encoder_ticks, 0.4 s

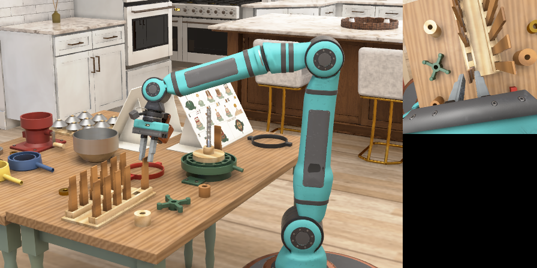R joints -14 -9 116 19 66 105, 549 193 136, 4 32 -95, 99 -13 0, 23. Camera -358 1987 798, 35 -89 -28, -93 -37 0
1885,1951,3372,2265,2801,3239,23

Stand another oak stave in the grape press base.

1886,1951,3368,2265,2806,3241,0
